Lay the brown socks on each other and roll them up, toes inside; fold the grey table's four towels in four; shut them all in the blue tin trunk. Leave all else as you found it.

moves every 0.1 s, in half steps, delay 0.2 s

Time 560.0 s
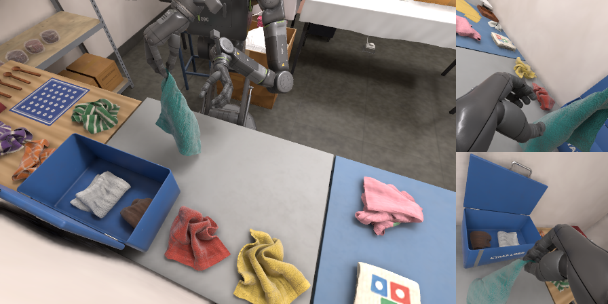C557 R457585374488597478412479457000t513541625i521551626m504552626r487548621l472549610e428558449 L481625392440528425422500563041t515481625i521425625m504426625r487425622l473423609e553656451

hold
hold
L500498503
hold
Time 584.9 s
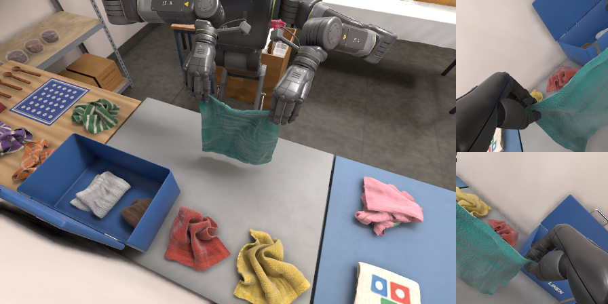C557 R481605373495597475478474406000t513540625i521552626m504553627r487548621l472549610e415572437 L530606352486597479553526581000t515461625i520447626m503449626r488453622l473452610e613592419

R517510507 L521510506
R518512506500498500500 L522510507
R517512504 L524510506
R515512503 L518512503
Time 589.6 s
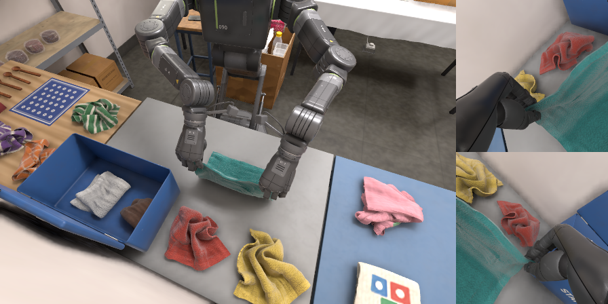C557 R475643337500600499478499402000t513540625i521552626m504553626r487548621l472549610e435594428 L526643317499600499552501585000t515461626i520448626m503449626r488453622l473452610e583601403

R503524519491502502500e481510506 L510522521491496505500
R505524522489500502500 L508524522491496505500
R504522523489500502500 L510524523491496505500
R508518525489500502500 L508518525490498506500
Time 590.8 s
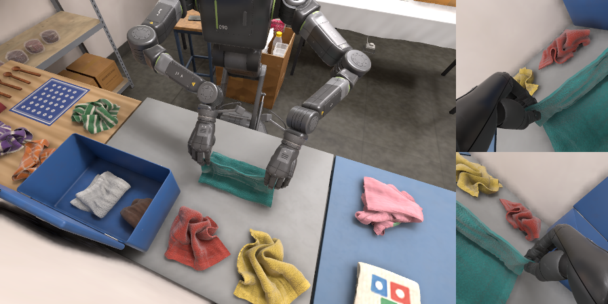C557 R479656348495597478478477405000t513541625i521552626m504553627r487548621l472549610e425600431 L531656328488597480547523585000t515461625i520447626m503449626r488453622l473452610e603612415

hold
hold
hold
hold
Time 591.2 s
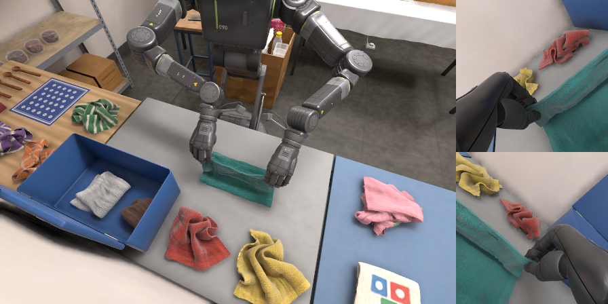C557 R480657350494597475478474406000t513541625i521552626m504553627r487548621l472549610e424602432 L532657329487597477547526584000t515461625i520447626m503449626r488453622l473452610e605613416

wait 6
R501500504497500500500 L500500506
R501504507496500501500 L502504509497500503500
R503510513494500502500 L506510513494500502500e513502512
R506514519491500502500 L510514518493500504500
R508518522490500501500 L510518523491500505500
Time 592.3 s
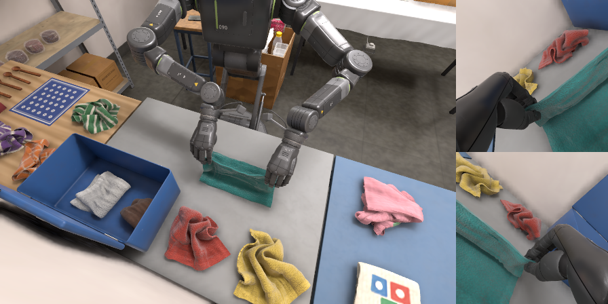C557 R480658350494596473478473406000t513541625i521552626m504553627r487548621l472549610e424603432 L532658330486596476547527584000t515461625i520447626m503449626r488453622l473452610e606614418

R508520525489500502500 L511522525491500505500
R507520523490500503500e503514500 L510520523490500506500
R508520522490500503500e504512502 L511518522490498506500
R508520522490500503500e504516502 L510520521491498505500
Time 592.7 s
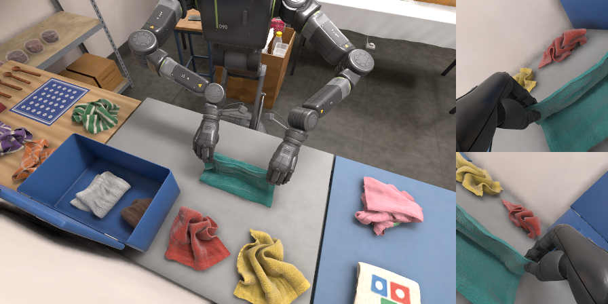C557 R482662354492594467479466408000t513541625i521552626m504553627r487548621l472549610e424606433 L534662334483594471546534582000t515461625i520447626m503449627r488453622l473452610e611617423

R508520522491500502500e505520503 L509518519490500503500
R506520519491500502500e507520502 L507520520493500504500
R506516516490500501500 L506516519493500504500
R504516517493500501500 L506516516493500504500
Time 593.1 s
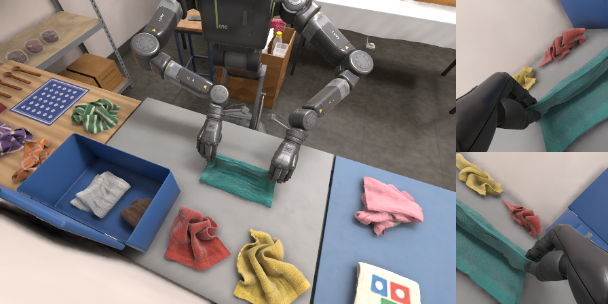C557 R484666358491591461480460411000t513541625i521552626m504553627r487548621l472549610e425609433 L536666338480591464544541580000t515461625i520447626m503449627r488453622l473452610e614621428

R503516516493500501500 L505516515494500502500
R505516515493500501500 L505514515494500502500
R505516515493500501500 L505514515494500502500
R502514514494500502500 L505516515494500502500
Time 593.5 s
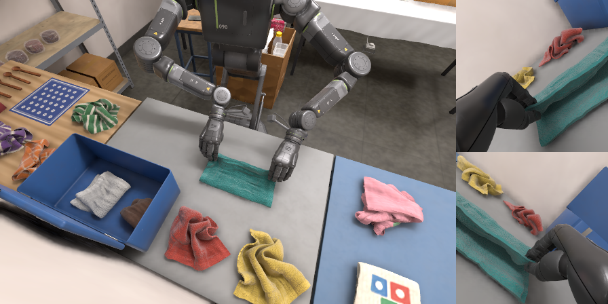C557 R485669360490589456480455413000t513541625i521552626m504553627r487548621l472549610e425612434 L537670340478589461543545578000t515461625i520447626m503449627r488453622l473452610e615624431

R500512513494500502500 L503512513494500502500
R502510511 L501510510495500504500
R501506507497500500500 L499506508
hold
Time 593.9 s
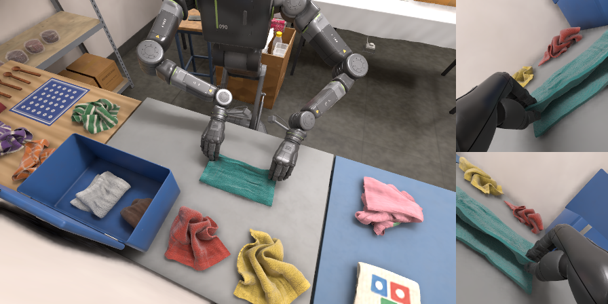C557 R485673363489587452481451415000t513541625i521552626m504553627r487548621l472549610e426616435 L538673343477587457542549576000t515461625i520447626m503449627r488453622l473452610e616629436

hold
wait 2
R500498503i499487495
R498498501t503515494i499491496m500495497r500502501l500502500 L498496501t502483493i500511496m501504497r500498500l499497500
Rt502502498i499501499m500503498r500509501l499509501 Lt501496497i501500499m501495498r499490501l498491500
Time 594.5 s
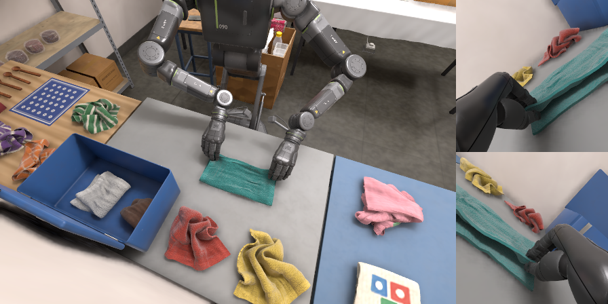C557 R486674363489587451481450416000t513541625i521552626m504553627r487548621l472549610e426616435 L538674343476587456542550576000t515461625i520447626m503449627r488453622l473452610e616630436

Rt501491499i499512500m500511499r500515500l499514500 Lt500508499i500494499m501490499r500485501l498484500
Rt502487500i499513500m500511500r500512500l500514500 L498498501t500511500i499487500m500488500r500486499l500487500
Rt502487500i500511499m500509500r501509500l501509499 Lt500512500i499486499m500489500r501490499
Rt500494500i500504499m500503499r500505500l501505499 L498496501t500506500i500493500m500495500r500495499l501495500
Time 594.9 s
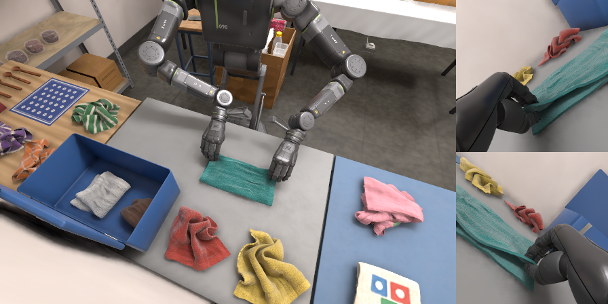C557 R486674363489587451481450416008t514537624i521559626m504560625r487559622l471560610e426616435 L538674343476587456542550576006t515464624i521444626m504442625r487441623l471439610e616630436

Rm500501500r500503500 Lt500504500r500498500
Rt500498501 Li500501500
R498498501 L498498501
R499496498t500497501 L497496500t500503501
R497496497 L496496498
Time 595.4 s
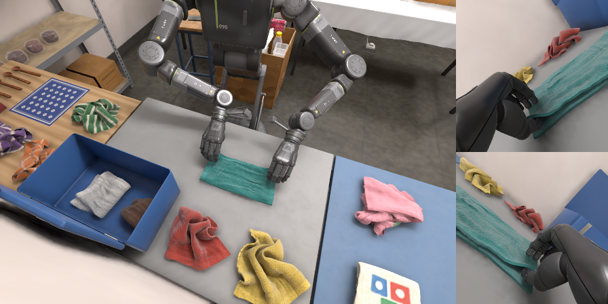C557 R486674363489587451481450416022t515529624i521566625m504566625r487566622l472567609e426616435 L538674343476587456542550576022t515471624i521434625m504435625r487434622l472433610e616629436

R497496497 L497496497
R497496497 L497496497
R497494497 L496494498
R497494497 L496494498t499500500
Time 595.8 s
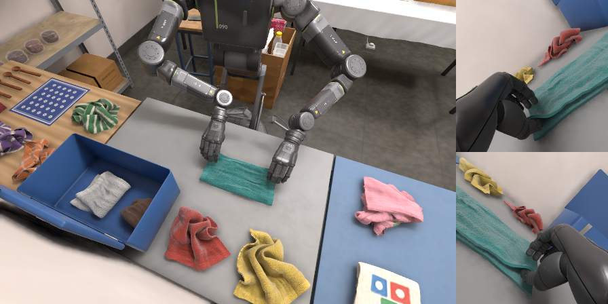C557 R485673362489587451481450416024t515527625i521566625m504566626r487566622l472567609e426616435 L538673342476587456542550576024t515473625i521434625m504435625r487434622l472432610e615629435

R497494497 L496494498t500499500
R498496501t500501500e502492496 L498494501
R501496507 L501494507t500499500
R503496516 L506496513t500499500
